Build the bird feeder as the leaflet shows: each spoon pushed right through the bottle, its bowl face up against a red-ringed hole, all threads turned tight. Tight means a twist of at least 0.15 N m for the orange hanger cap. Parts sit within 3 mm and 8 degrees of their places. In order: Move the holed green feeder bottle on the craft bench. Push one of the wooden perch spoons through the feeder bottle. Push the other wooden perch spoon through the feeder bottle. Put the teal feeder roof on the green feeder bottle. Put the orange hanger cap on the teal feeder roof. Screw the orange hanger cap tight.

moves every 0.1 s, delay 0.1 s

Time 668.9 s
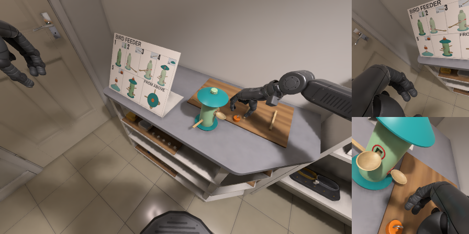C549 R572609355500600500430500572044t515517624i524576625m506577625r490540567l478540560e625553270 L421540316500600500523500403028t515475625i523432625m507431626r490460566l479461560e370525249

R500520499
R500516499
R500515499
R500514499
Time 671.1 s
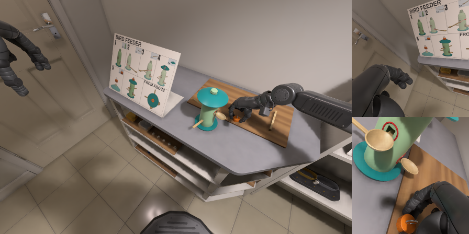C549 R572620355500600500430500572025t515525624i524565625m506565625r490540566l478540559e624557271 L421540317500600500523500403085t515503625i523403626m507403626r490460566l479461560e370526249

R501489499500499500500t501514497i499493499r500500497 L511506501502499494500
R501479499500498500500i499492498m499493498r500500497l501500498 L519513503503499489500
R503469499500495500500r500500497l501500498 L526518505505499485500
R505459498500492500500 L531521506506498483500
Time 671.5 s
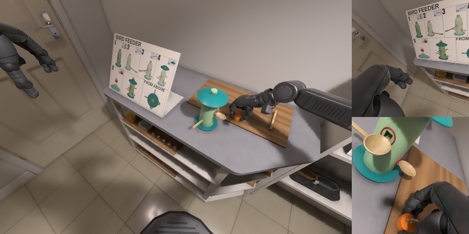C549 R572616355500600500429500571023t515527624i524565626m506566625r490540562l479540556e625556271 L426543318507600502524501403085t515503625i523403626m507403626r490460566l479461560e370527249

R505453498500489500500r500500497l500500498e500485501 L532522507506498482500
R504450498500486500500e498483503 L533523507507498482500
R501452498500483500500r500501497l500500498 L533524507507498481500
R498456498500481500500 L533524507507498481500
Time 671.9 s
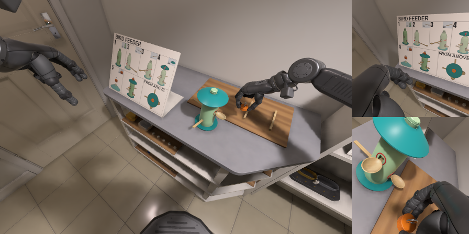C549 R574598354500600500420500559023t515527624i524565625m506565625r490540559l479540554e625550271 L439552321531594511527503404085t515503625i523403626m507403626r490460566l479461560e368532250

R496462498499481500500 L532524507506498481500
R495466498499482500500r500501499l500501499 L533524507506498482500
R493467498500482500500 L533524507506498482500e503504511
R492469498500481500500 L534524507507498481500
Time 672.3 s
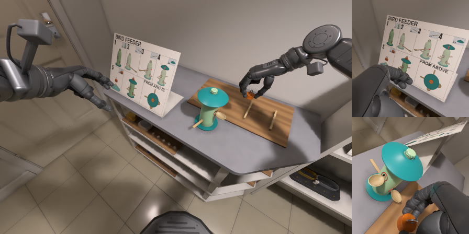C549 R573582353500600500407500536023t515527624i524565625m506565625r490541557l479540552e621546276 L454562325554582520530504405085t515503625i523403626m507403626r490460566l479461560e368536252

R490472498500481500500i498493498r499501499l500501499 L533524507507497481500
R486476498500482500500e481487518 L533525507507498482500
R483479499500482500500e479487518 L535525507507498482500
R480483499500482500500 L534524507506498482500
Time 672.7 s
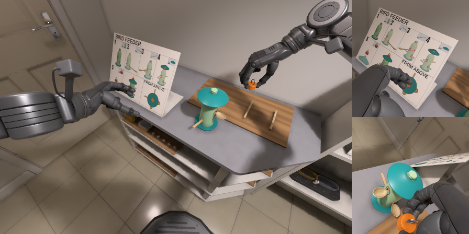C549 R568570353500600501400500507023t514527624i523565625m506565625r490542556l478541551e612540285 L471573329574561530534504406085t515503625i523403626m507403626r490460566l479461560e372540264

R476488498499481500500 L535525507506498481500
R473490498500481499500 L535525508507498481500e521549535
R470494498500482499500 L535524507507498481500e523560529
R468496497500482500500 L534524507506498481500e527568521
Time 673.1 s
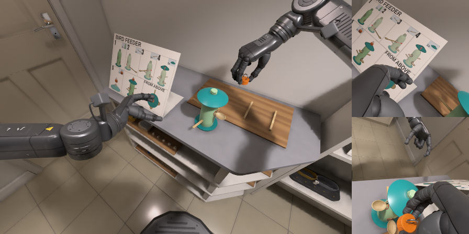C549 R558565353500600500402500480023t515527624i523565625m506565625r490542556l478542551e601538292 L486583333586537536538503407085t515503625i523403626m507403626r490460566l479461560e380559278

R468498497500482500500 L534522507506498482500e529574511
R469499498500483500500 L535522508506498484500e534581500
R469500498500484500500 L539519511505498487500e541576496
R470501498500484500500 L541514514504498490500e546563497
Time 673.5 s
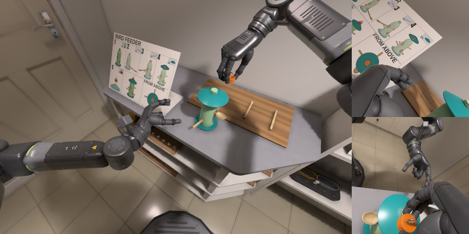C549 R546564352500600500409500459023t515527624i523565625m506565625r490542556l478542551e593537297 L499590335591515539540501408085t515503625i523403626m507403626r490460566l479461560e390581280

R477507498500487500500 L538507514e544546500
R486514498500492500500 L531502512501499498500e536530502
R494511499500497500500 L518499508e521514503
hold
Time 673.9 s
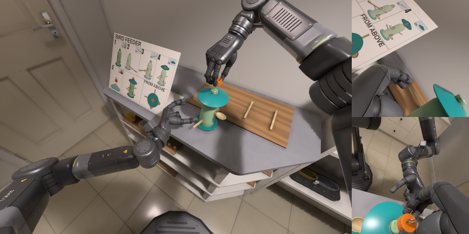C549 R537568352500600500418500443023t514527624i523565625m506565625r490542556l478542551e584538301 L513594341591505541542500409085t515503625i523403626m507403626r490460566l479461560e407601280

hold
R500499498
hold
hold
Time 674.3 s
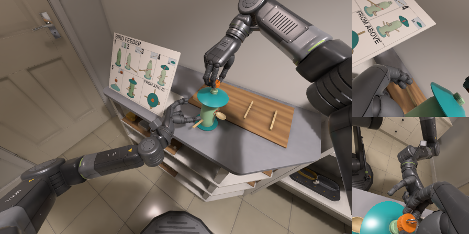C549 R536569352500600500418500443023t515527624i523565625m506565625r490542556l478542551e583538301 L515594342591505542542500409085t515503625i523403626m507403626r490460566l479461560e408603280

hold
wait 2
R499498498 L499498499
hold
hold
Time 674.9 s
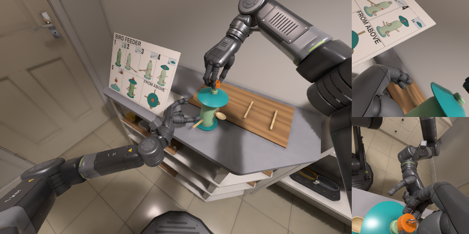C549 R536569351500600500418500443023t515527624i523565625m506565625r490542556l478542551e583538301 L515593342591505542542500409085t515503625i523403626m507403626r490460566l479461560e408602280

hold
L511499504e514510499
L522499509e528519498
L526499510e533520498
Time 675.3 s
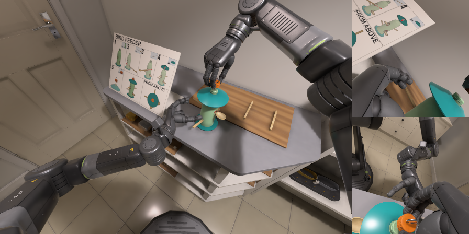C549 R536569352500600500418500443023t515527624i523565625m506565625r490542556l478542551e584538301 L519593344591505541542500409085t515503625i523403626m507403626r490460566l479461560e414606280

L522499509e529516498
L519499507e526514497
L516499506e524513495
L515498506e523512494
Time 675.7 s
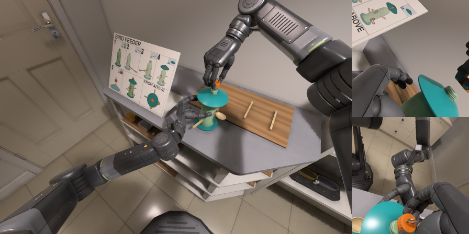C549 R536569351500600500418500443023t515527624i523565625m506565625r490542556l478542551e583538301 L527594348591505541542500409085t515503625i523403626m507403626r490460566l479461560e422611279

L514499506e523511494
L514499505e523510495
L513499505e519506498
L508499503
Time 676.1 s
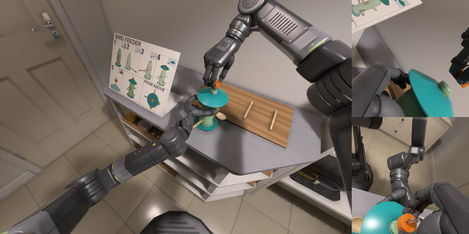C549 R536569351500600500418500443023t515527624i523565625m506565625r490542556l478542551e583538301 L533594351591506542542500409085t515503625i523403626m507403626r490460566l479461560e433616277

hold
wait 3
Lt500498500i500501500m500502500
Lt500496500i500503500m500504500
hold
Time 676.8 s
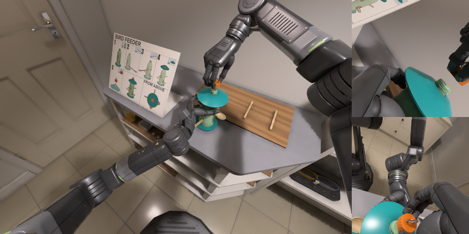C549 R536569351500600500418500443023t515527624i523565625m506565625r490542556l478542551e583538301 L534594351591505542542500409083t515502625i523404626m507404626r490460566l479461560e434616277

Lt500496500i500503500m500504500
Lt500496500i500503500m500505500
hold
Rt500513497r500501500 Lt500496500i500503500m500505500
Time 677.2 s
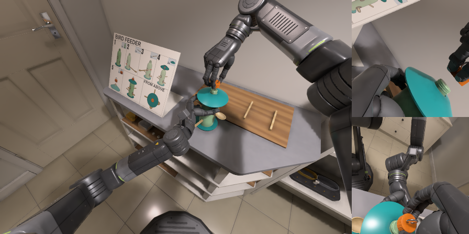C549 R536569351500600500418500443023t515527624i523565625m506565625r490542556l478542551e583538301 L534594351591505542542500409074t515497625i523408626m507410626r490460566l479461560e434616277

Lt500496500i500503500m500505500
Lm500505500
Lt500497500i500503500m500505500
Lt500501500i500503500m500500499
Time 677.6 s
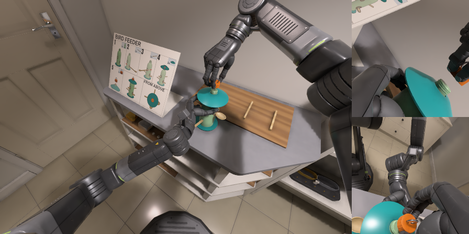C549 R536569351500600500418500443023t513527624i523565625m506565625r490543556l478542551e583538301 L534594351591505542542500409067t515494625i523411626m506414626r490460566l479461560e434616277

hold
Li501503500
Lt500501500i501503500
Li500503500
Lt500499500i500499500
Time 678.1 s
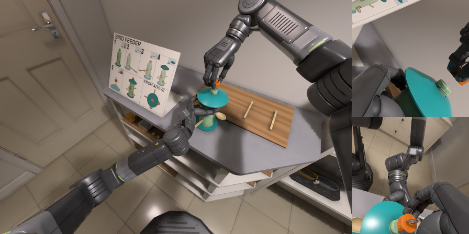C549 R536569351500600500418500443023t513527624i523565625m506565625r490543556l478542551e583538301 L534594351591505542542500409066t515496625i524415626m507414625r490460566l479461560e434616277

Rt502514497m501494497 Lt500493500i499501500m500503500r500500499l500499499
Lt501487500i500504500m500506500r500500497l501500497
Lt501485500i499506500m500507500
Lr500500497l501500497
Lt501486499i499508499m500508499r500500497l501500497
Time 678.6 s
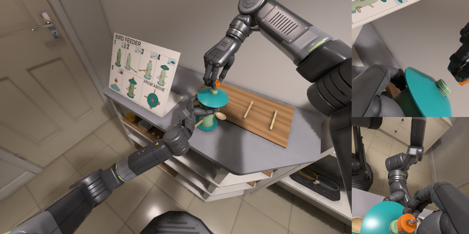C549 R536569351500600500418500443023t513527624i523565625m507565625r490543556l478542551e583538301 L534594351591505542542500409063t515493625i524415626m507415625r490460563l479461558e434616277

hold
Lr500500497l500500498
Lt500486499i500507500r500500497l500500498
R500501499t503514497
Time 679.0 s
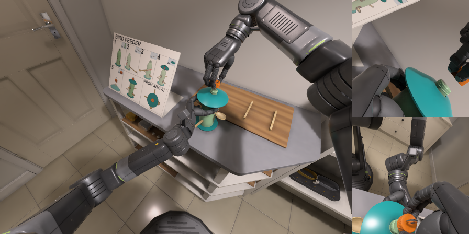C549 R536569351500600500418500443023t513527624i523565625m507565625r490543556l478542551e583538301 L534594351591505542542500409062t515493625i523416625m507415625r490460560l479461555e434616277

R500504499 Lr500499497l500499498
R501505498
R500505498
R500504499
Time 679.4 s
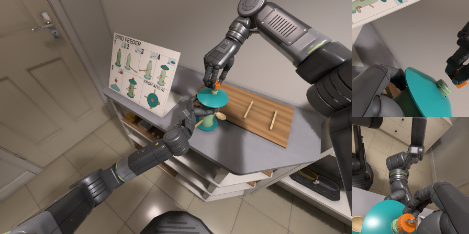C549 R536571351500600500418500443023t514527625i523565625m507565625r490543556l478542551e584539301 L534594351591505542542500409062t515493624i524416626m507415625r490459557l479460552e434616277

R499503499 Lr499499499l500499499
R499501499
hold
hold
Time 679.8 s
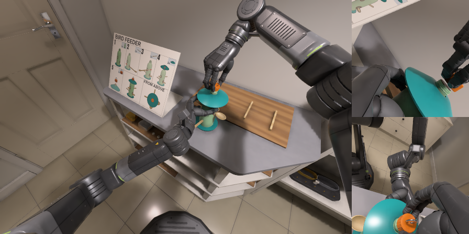C549 R536572351500600500418500443023t515527625i523565625m507565625r490543556l478542551e584540301 L534594351591505542542500409062t515493624i524416626m507415625r490458556l478459551e434616277

R500500498
R499502498
R499504498
R499504499
R500505499
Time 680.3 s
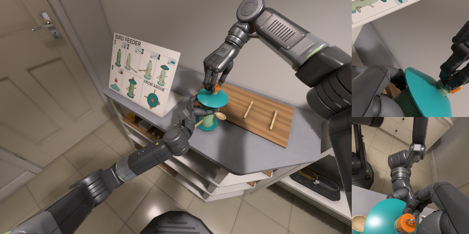C549 R536574351500600500418500443023t515527625i523565625m507565625r490543556l478542551e585541301 L534594351591505542542500409062t515493624i524416626m507415625r490458556l478459551e434616277

R500504499
hold
R500500499
hold
hold
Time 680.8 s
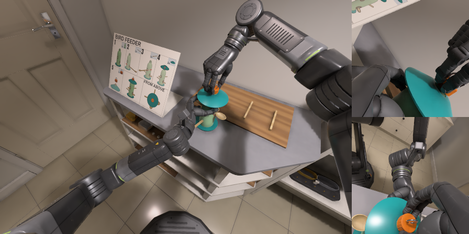C549 R536575351500600500418500443023t515527625i523565625m507565625r490543556l478542551e585542301 L534594351591505542542500409062t515493624i524416626m507415625r490458556l478459551e434616277

R500501499500513500500e514499494
R499501499500527500500
R500500498500540500500
R500501499500548500500e544499475 L500499499
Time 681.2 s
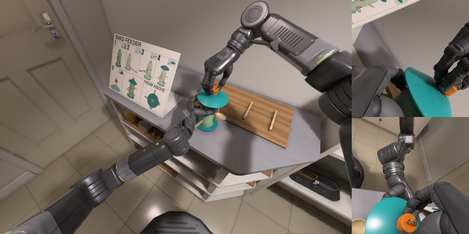C549 R536576352500600500407500464023t514527625i523565625m507565624r490543556l478542551e591542299 L534594351591505542542500409062t515493624i524416626m507415625r490458556l478459551e434616277

R500501499500552500500
R499501499500552500500
R499500499501551501500
R499500499501549501500t504514496m499494498e518480480
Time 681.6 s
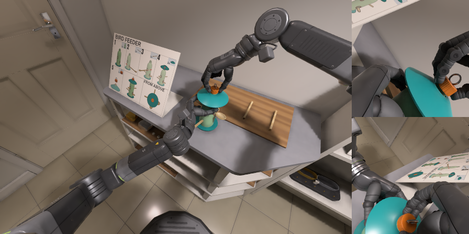C549 R536575352501600499406501534023t514527625i523565625m507565624r490543556l478542551e606540289 L534594351591505542542500409062t515493624i524416626m507415625r490458556l478459551e434616277

R499501499501547501500
R499501499500546500500
R499501499500546500500
R498500499500548500500
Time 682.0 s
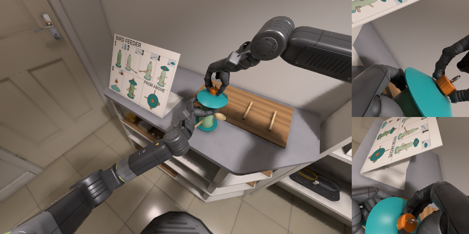C549 R536576352500600499448501585023t515527624i523565625m506565624r490543556l478542551e611532283 L534594352591505542542500409062t515493624i524416626m507415625r490458556l478459551e434616277

R498500499501550499500e477476510 Lt502486500r500499500l500499500
R499500499500552499500
R499500500500552499500
R499500500500552499500e458484520
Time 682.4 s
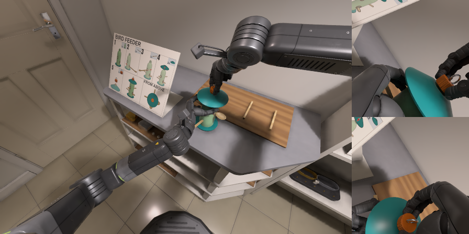C549 R536576352499600500525501597023t515527624i523565625m506565624r490543556l478542551e599521288 L534594351591505542542500409062t515493625i524416626m507415625r490457556l478458551e434616277

R499500499500552499500
R499500499500552499500
R499501499500549499500t501514497m500495499e456498517
R499500499499542499500e460492510
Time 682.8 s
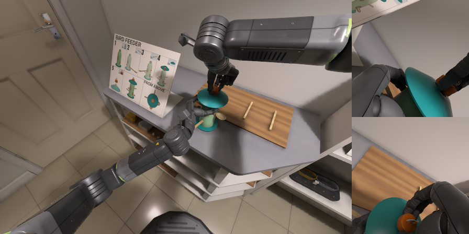C549 R536576352499600501578500563023t515527624i523565625m506565624r490543556l478542551e586519294 L534594352591505542542500409062t516493625i524416626m507415625r490457556l478458551e435616277

R499500498499531499500e467488504
R499500498499516500500
R500500498500505500500
hold
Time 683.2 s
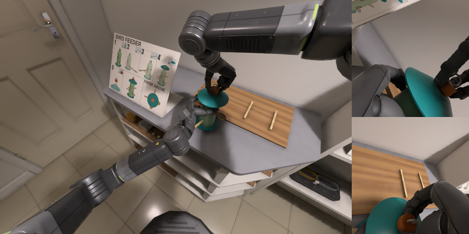C549 R536576352500600500595500531023t514527624i523564625m506565625r490543556l478542551e574515296 L535594351591505542542500409062t515493625i524416626m507415625r490457556l478458551e435616277

hold
Rt502508498i500496499m500497499
R499500499499499500500t500501500i500499500m500499500
R499500499499498500500t500499500i500501500m500501500
R499500499500496500500t500499500i500502500m500502500
R499500499500486500500t500498500i500503500m500503500
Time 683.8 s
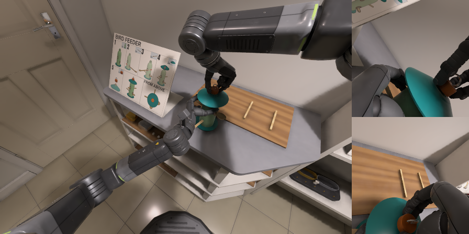C549 R536576352500600500595500532025t514525625i524565625m506566625r490543556l478542551e574515297 L534594351591505542542500409062t515493625i524416626m507415625r490457556l478458551e435616277

R500499499500473500500t500498500i500503500m500503500e520494491
R500498499500460500500t501496500i500505500m500505500r500498502l500499502 Lt500486499m499507499
R500498499500452500500t501497500r500498506l501497503
R500499499500449500500t501498500i500503500r500500505l501498505
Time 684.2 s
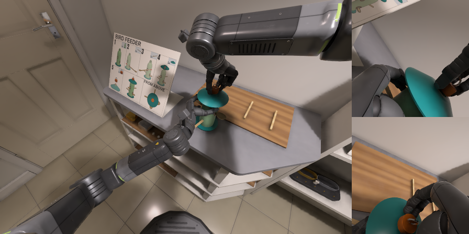C549 R536576352500600500578500562031t514523625i524569625m506570625r490542556l478541551e582513293 L534594351591505542542500409062t515493625i524416626m507415625r490457556l478458551e435616277

R499499500500449500500t501500500r500500503e543511483
R499499500500449500500r500500502l500500502
R499498499500449501500r500500502l500500502e536516483
R499499499500450501500r500500502
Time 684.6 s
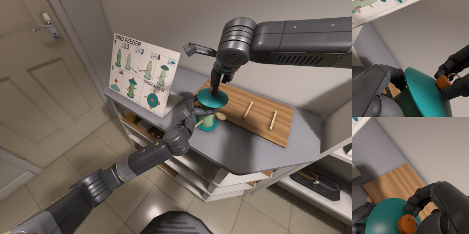C549 R536576352501600500517500598036t515521625i524572625m506572625r490541562l479539556e599518287 L534594351591505542542500409062t515493625i524416626m506415625r490457556l478458551e434616277

R499498499500452501500r500500502
R499498500500453501500r500500502l501500502
R499498500500454501500
R498499500500454500500e503538510
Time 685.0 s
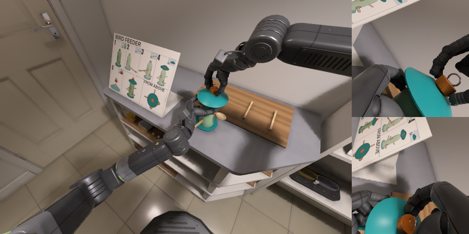C549 R536576352501600500450501587036t515521625i524572625m506572625r490541564l479539558e609526282 L534594351591505542542500409062t515493625i524416626m506415625r490457556l478458551e434616277

R498499499500453500500r500499501l500500501
R499500498500451500500
R499498498500449501500
R498499498500448500500
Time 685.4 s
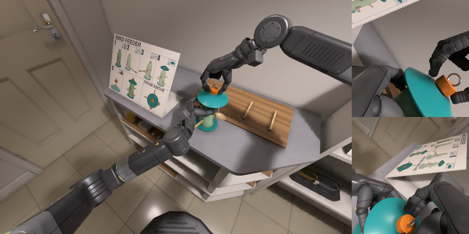C549 R536576352501600500407501538036t515521625i524572625m506572625r490540566l479539559e608539288 L534594351591505542542500409062t515493625i524416626m506415625r490457556l478458551e434616277

R498499498500448500500
R499499498500452500500e457499525
R499499498500458500500
R499498498500469499500
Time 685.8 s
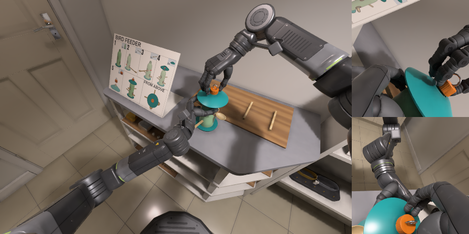C549 R536576351499600500408499460036t515521625i524572625m506572625r490540566l479539560e590542299 L534594351591505542542500409062t515493625i524416626m506415625r490457556l478458551e434616277

R499498498500484499500
hold
hold
hold
